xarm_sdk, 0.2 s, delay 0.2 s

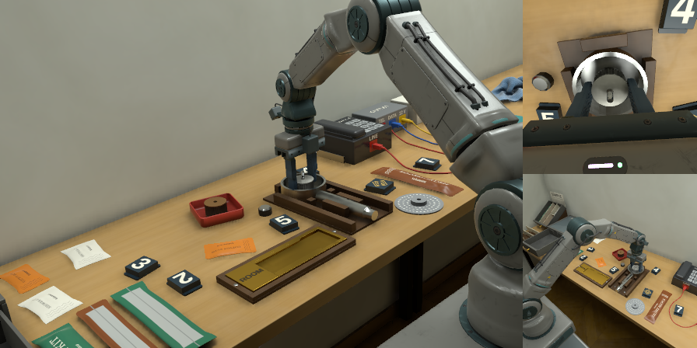R 666 -153 45, 0 -1 -100, 0 -100 1, 49. Camera -254 667 571, 74 -56 -38, -63 -77 -8
arm.set_servo_cartesian([665.8, -153.2, 45.3, 179.6, 0.0, 0.0])
arm.set_gripper_position(379)

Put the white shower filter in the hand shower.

arm.set_servo_cartesian([665.9, -153.2, 40.7, 179.5, -0.1, -0.1])
arm.set_gripper_position(349)
